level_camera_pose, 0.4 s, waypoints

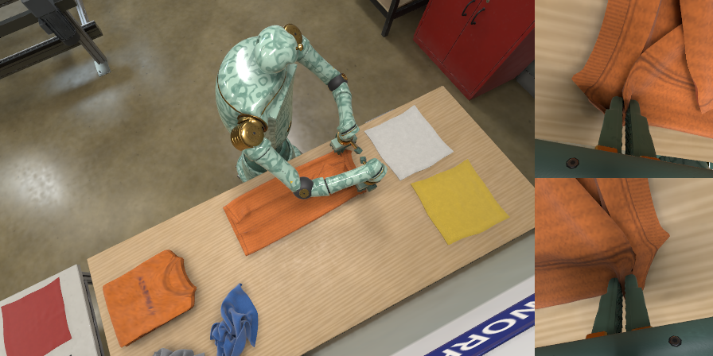R 311 1349 451, -4 100 -3, 90 5 43, 6. L 227 1350 643, -3 100 -2, -90 -4 -43, 6. Base. Camera 2189, -9 93 36, 100 9 0
R578837363496600497590505543006 L557837411497600498410496457006 B500500500

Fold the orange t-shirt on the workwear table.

R575826362491599495590510543007 L554826410491600496410490457001
